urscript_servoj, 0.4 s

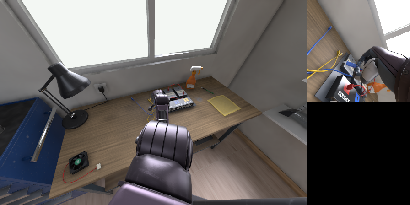R joints -3 9 76 121 8 -71 -26, 176 -595 127, -11 -44 -89, 61 -74 29, 0, tips 14 28 91, 17 41 91, 6 38 53, -8 35 47, -18 35 43. Torso joints 711. Base. Head -75 46. Camera 70 -81 634, 18 -67 -72, -97 -25 0
servoj([-0.0437, 0.1576, 1.3327, 2.1056, 0.1345, -1.2386, -0.4525])
rq_move(255)
set_thumb([0.014, 0.028, 0.091])
set_index([0.017, 0.041, 0.091])
set_middle([0.006, 0.038, 0.053])
set_ring([-0.008, 0.035, 0.047])
set_little([-0.018, 0.035, 0.043])
set_torso([0.711])
set_base([0.000, 0.000, 0.0000])
set_head([-1.3150, 0.8013])

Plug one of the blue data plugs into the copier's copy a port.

servoj([-0.4239, 0.0574, 1.3977, 2.1837, 0.5459, -1.0253, -0.7490])
set_thumb([0.016, 0.039, 0.085])
set_index([0.018, 0.031, 0.085])
set_ring([-0.008, 0.035, 0.048])
set_little([-0.018, 0.034, 0.044])
set_base([0.000, 0.000, -0.0003])
